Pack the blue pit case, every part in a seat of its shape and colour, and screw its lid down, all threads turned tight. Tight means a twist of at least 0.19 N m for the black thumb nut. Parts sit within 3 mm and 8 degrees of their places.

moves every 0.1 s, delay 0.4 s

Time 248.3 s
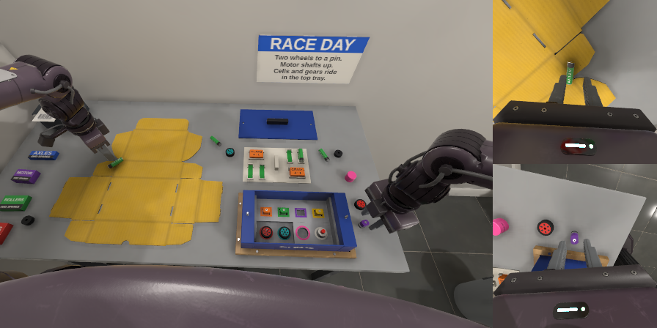C557 R584645300500600500523500403030e629543251 L392645355500600500430500571029e386543288 E507557

hold
hold
hold
hold
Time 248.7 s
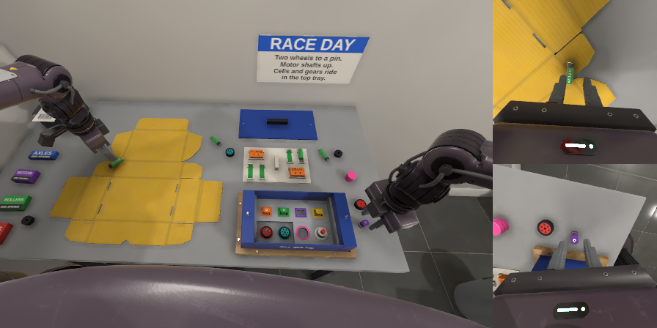C557 R584645300500600500523500403030e629543251 L392645355500600500430500571029e386543288 E507557

hold
hold
hold
hold
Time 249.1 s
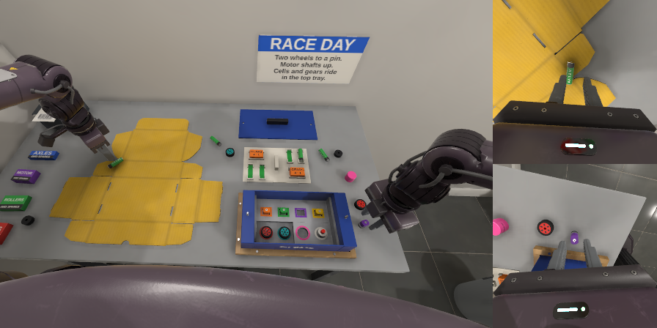C557 R584645300500600500523500403030e629543251 L392645355500600500430500571029e386543288 E507557

hold
hold
hold
hold
